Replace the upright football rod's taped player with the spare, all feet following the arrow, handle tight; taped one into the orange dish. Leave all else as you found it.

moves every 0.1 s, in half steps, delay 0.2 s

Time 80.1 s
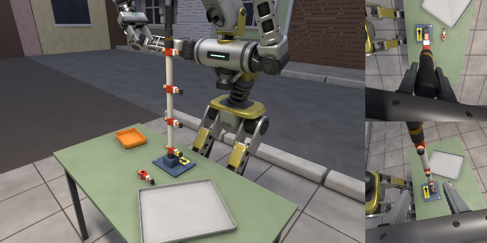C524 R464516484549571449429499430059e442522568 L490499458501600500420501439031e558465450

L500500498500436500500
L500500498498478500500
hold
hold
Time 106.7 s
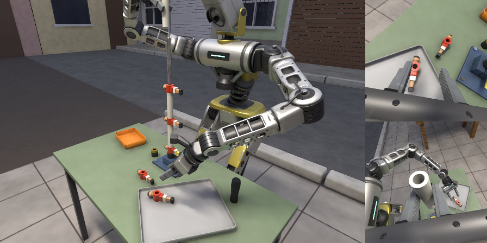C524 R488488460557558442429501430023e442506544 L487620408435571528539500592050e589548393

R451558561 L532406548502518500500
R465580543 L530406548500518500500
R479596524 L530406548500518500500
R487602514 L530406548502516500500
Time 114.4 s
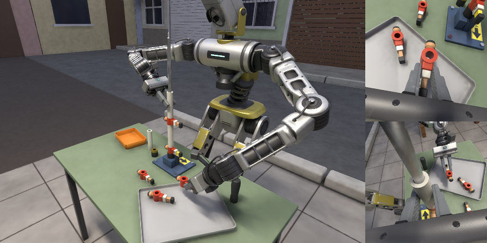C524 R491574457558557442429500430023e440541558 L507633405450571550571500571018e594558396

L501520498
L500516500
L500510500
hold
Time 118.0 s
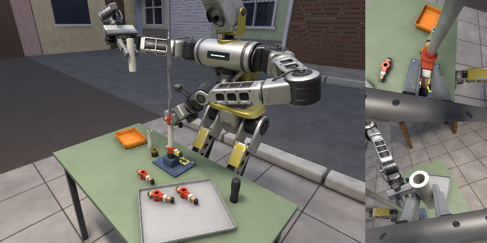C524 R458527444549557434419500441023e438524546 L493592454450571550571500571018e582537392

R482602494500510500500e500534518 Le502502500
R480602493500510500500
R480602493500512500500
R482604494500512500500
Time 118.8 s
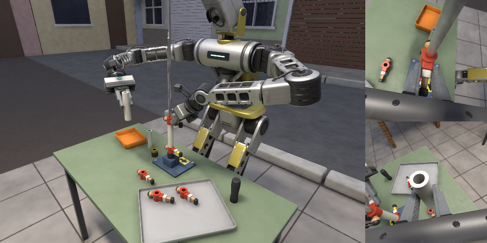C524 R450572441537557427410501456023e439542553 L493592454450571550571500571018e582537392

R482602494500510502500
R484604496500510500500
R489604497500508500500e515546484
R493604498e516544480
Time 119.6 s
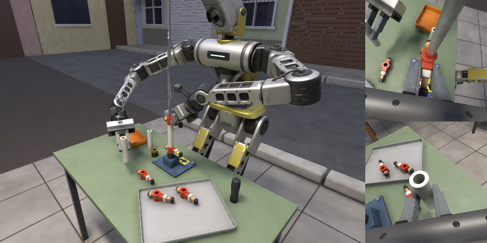C524 R444618439528557423406500466023e445562547 L493592454450571550571500571018e582537392

R500534500
R500520500
R500516500
R500510500
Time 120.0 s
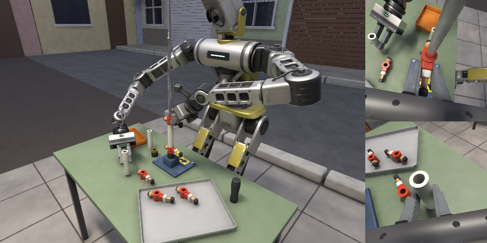C524 R444632439528557423406500466023e449571544 L493592454450571550571500571018e582537392

hold
hold
R500500500500500500531 L500474500
L500446500
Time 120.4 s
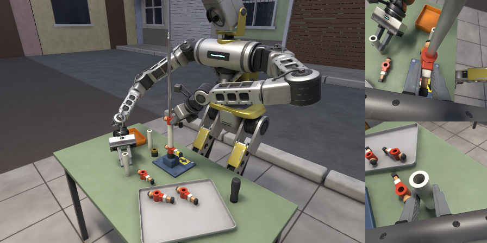C524 R444634439528557423406500466023e450572543 L493592454450571550571500571018e582537392

L500420500
L500400500
R500500500 L500390500
R500496500 L500390500e501448504
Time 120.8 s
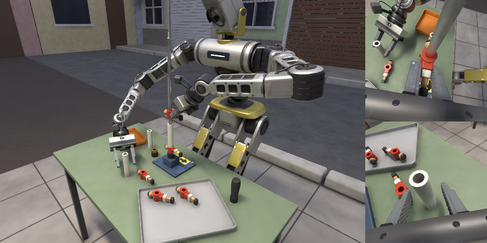C524 R444634439528557423406500466054e450572543 L493581454450571550571500571018e583532391

R500476500 L498392500e501448504
R500450500 L498390500e496452507
R500422500 L500390500e498456507
R505404505 L500392500e494456510
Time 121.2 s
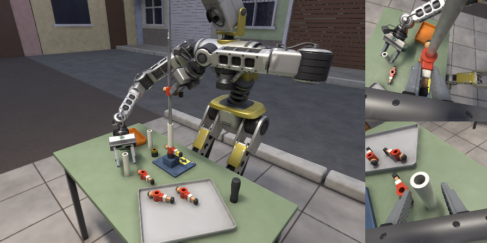C524 R444632439528557423406501466054e450571544 L493557454450571550571500571018e584521392

R527414524500490500500 L500392500e491454513
R555440548502480500500 L499390502e487456514
R573468564500474500500 L499390502e485454516
R584484572500470500500 L500392500e484452518
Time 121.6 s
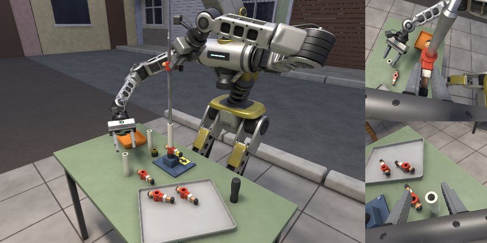C524 R447614441530557424407500464054e444560550 L494533454450571550571500571018e583511394

R586494576500468498500 L500394500e482454521
R588496573500468498500 L504402499e487456522
R592496558500470500500 L531426501
R595496536500474500500 L562452499
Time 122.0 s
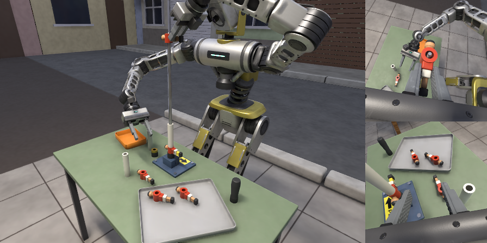C524 R464609456545558432417500445054e444555562 L494508454450571550571500571018e579501398

R583496494500484500500 L588484497
R567498461 L600510498
R547500458500498500500 L590544499501504498500
R528500471500498500464 L570574499501508498500
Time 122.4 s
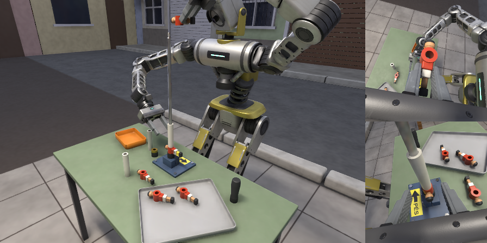C524 R484608464556558441428500431054e445555565 L506497454450571550570500571018e587498399

R511500485 L541596500500512498500e557554488
R503500495 L518606500500512500500
L508610500500512500500
L506610499500512500500
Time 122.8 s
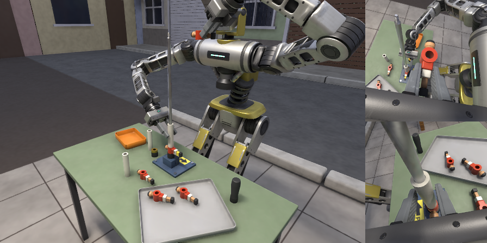C524 R491608457557558442429500430024e444558557 L521511454453571552574500567018e602508396

R500500500500500500494 L506610499500512500500
L506610499500512500500
L506608499500512498500e516534500
L506608499498512499500
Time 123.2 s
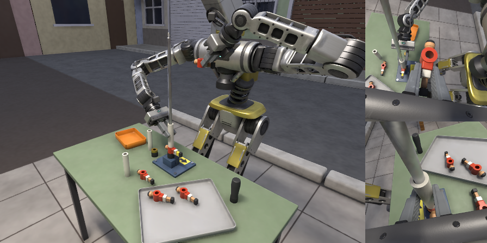C524 R491608457557558442429500430023e444558557 L523536454458571557580500560018e608520394

L506608499498512500500
L505610497500510500500
L505610497500510500500
L506608499500512500500
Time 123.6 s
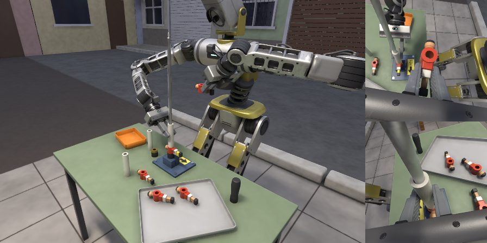C524 R491608457557558442429500430023e444558557 L524560454463571560585500552018e611529394

L506608499498512500500
L506608499498512500500e485534499
L506608499500510500500
L505608497500510498500
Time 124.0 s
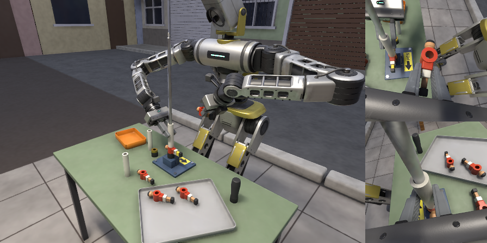C524 R491608457557558442429500430023e444558557 L525585454469571563590500544018e610538394

L505610497500510498500
L503610497498508500500
L504608499
L502606500500502500500e474544511
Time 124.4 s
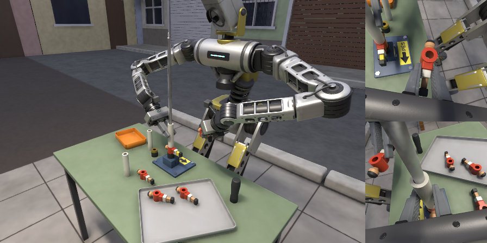C524 R491608457557558442429500430023e444558557 L526609453475571566593499537018e605548395

L502602500500502500500
L500592498
L500566500
L500540500
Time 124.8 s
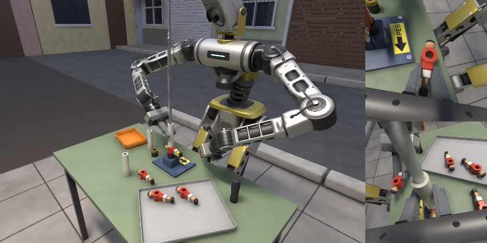C524 R491608457557558442429500430023e444558557 L527633453476571567594499534018e600558397

L500526498
L500518498
L500508500
hold
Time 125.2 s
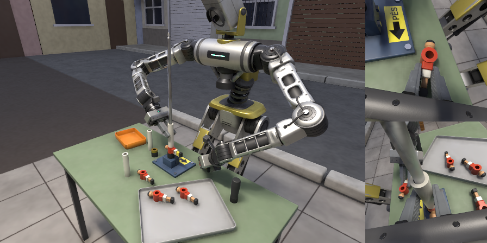C524 R491608457557558442429500430023e444558557 L527644453476571566594499534018e597564400

hold
R500478500 L500500500500500500532
R500454500
R500428500
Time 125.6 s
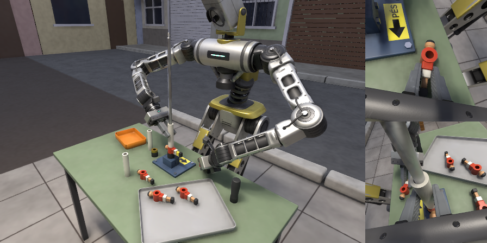C524 R491608457557558442429500430023e444558557 L527645453476571566594500534018e597565400

R500408500
R500398500e486452503
R500398500e488452501 L500496500
R502398500500500498500e492460500 L500478498
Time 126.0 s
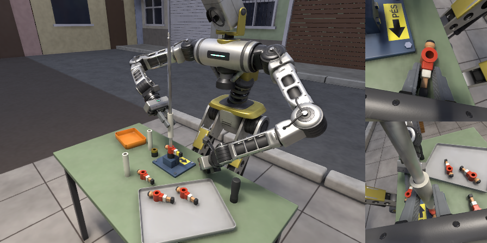C524 R491593457557558442429500430023e442551558 L527645453476571566594500534039e597565400

R500398500e494464499 L500456498
R500398500e494462493 L495434489500498500500
R502398500e494458491 L488426474500494500500
R502398500 L468446446500490500500
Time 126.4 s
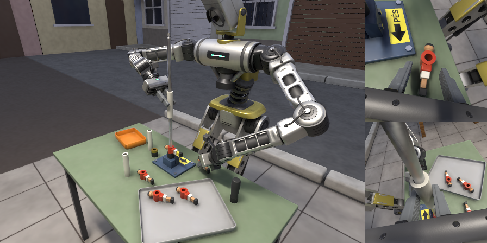C524 R491570457557558441428500430023e440542558 L527640453476571566594500534050e598562399

R500400500 L453474425500486500500
R500400500 L437488421502484500500
R500398500 L427488427500482500500e458500496
R502398500 L417488438500482500500e448500496
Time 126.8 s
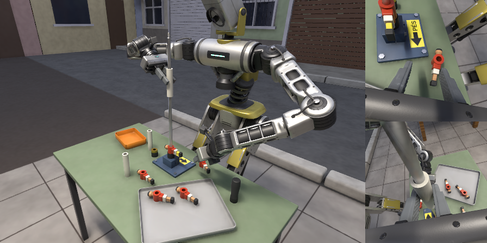C524 R491551457557558442428500430023e438533556 L522629444472571565592500540050e600556396

R500398500 L410490450500482500500e438504501
R500398500 L403490464500482500500
R500398500 L400488477498480500500
R502398500 L397488492498480500500
